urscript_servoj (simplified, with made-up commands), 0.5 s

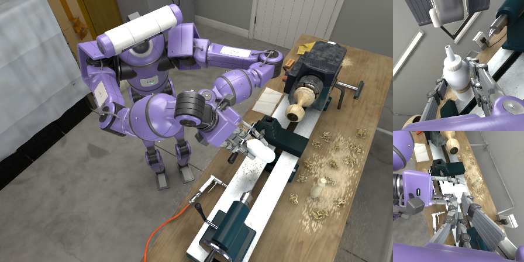R joints 123 22 -36 53 -90 96 -44, 647 212 384, -4 57 -82, 97 21 10, 4. L joints 90 81 -54 133 -158 105 58, 635 294 289, 81 49 -31, 26 -79 -55, 50. Torso joints 419. Camera 1079 -7 1050, -60 13 -79, 28 96 -6
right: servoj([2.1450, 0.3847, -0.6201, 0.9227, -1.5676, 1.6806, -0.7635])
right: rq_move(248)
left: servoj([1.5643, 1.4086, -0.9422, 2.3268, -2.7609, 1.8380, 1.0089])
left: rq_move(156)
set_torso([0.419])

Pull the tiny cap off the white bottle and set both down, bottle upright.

right: servoj([2.0409, 0.4623, -0.6726, 1.0980, -1.6022, 1.6951, -0.8115])
right: rq_move(255)
left: servoj([1.5259, 1.4552, -0.8520, 2.2692, -2.6900, 1.8560, 1.1544])
left: rq_move(165)
